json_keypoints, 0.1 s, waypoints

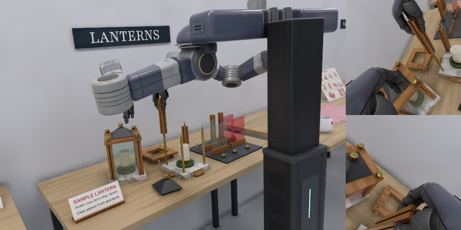R 502 141 323, -3 -2 -100, 99 16 -4, 19, tips 14 33 126, 22 67 125, 3 67 124, -10 40 66, -21 39 59. L 411 341 325, 0 -1 -100, -85 52 0, 62, tips 15 -8 125, 24 -85 125, 6 -85 126, -10 -40 66, -21 -39 60. Base. Camera -669 716 591, 86 -46 -23, -49 -87 -8
{"right": {"points": [506.2, 143.8, 442.8, 483.0, 138.0, 323.6, 521.6, 144.3, 322.2], "thumb": [13.7, 33.1, 125.8], "index": [21.9, 67.4, 125.1], "middle": [2.7, 67.1, 124.5], "ring": [-9.7, 40.3, 66.4], "little": [-21.2, 39.1, 59.5]}, "left": {"points": [411.8, 341.9, 445.2, 376.3, 362.3, 325.1, 446.5, 319.4, 325.3], "thumb": [14.8, -7.9, 124.7], "index": [23.9, -85.1, 125.4], "middle": [6.1, -85.3, 125.5], "ring": [-9.8, -40.0, 66.1], "little": [-20.9, -39.3, 59.6]}, "base": [0.0, 0.0, 0.000]}

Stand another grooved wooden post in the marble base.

{"right": {"points": [506.2, 143.8, 440.8, 490.5, 139.2, 321.3, 514.2, 143.1, 320.5], "thumb": [13.9, 46.8, 122.2], "index": [21.5, 60.7, 123.5], "middle": [3.2, 61.3, 122.4], "ring": [-9.8, 40.0, 66.0], "little": [-21.5, 38.6, 59.3]}, "left": {"points": [410.5, 341.2, 445.9, 375.7, 362.1, 325.7, 445.4, 318.5, 326.1], "thumb": [14.9, -7.4, 124.7], "index": [23.9, -85.3, 125.4], "middle": [7.0, -85.2, 125.5], "ring": [-9.9, -39.9, 65.8], "little": [-21.3, -39.3, 58.9]}, "base": [0.2, -0.3, 0.000]}
